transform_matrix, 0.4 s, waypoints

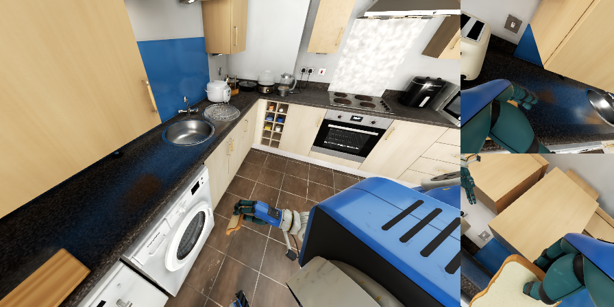R 360 -200 164, 62 57 -54, 40 37 84, 8, tips 15 35 125, 21 57 125, 4 57 126. L 392 351 298, 44 -82 -36, -76 -56 34, 96, tips 15 12 123, 21 -106 124, 4 -106 125. Base. Head -29 39. Camera 129 -40 660, 68 -37 -63, -48 -88 0
right matrix: -0.679 0.398 0.617 0.360 0.734 0.367 0.571 -0.200 0.001 0.841 -0.541 0.164; gripper: 0.008; thumb: 0.015 0.035 0.125; index: 0.021 0.057 0.125; middle: 0.004 0.057 0.126
left matrix: 0.481 -0.757 0.442 0.392 -0.122 -0.557 -0.822 0.351 0.868 0.342 -0.360 0.298; gripper: 0.096; thumb: 0.015 0.012 0.123; index: 0.021 -0.106 0.124; middle: 0.004 -0.106 0.125
base: 0.000 0.000 0.000
head: -0.498 0.682

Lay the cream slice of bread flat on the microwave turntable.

right matrix: -0.678 0.396 0.619 0.359 0.735 0.366 0.571 -0.201 0.000 0.842 -0.539 0.164; gripper: 0.007; thumb: 0.015 0.036 0.124; middle: 0.004 0.057 0.125
left matrix: 0.480 -0.757 0.443 0.390 -0.122 -0.558 -0.821 0.350 0.869 0.340 -0.360 0.299
base: -0.003 -0.096 -0.229
head: -0.497 0.683
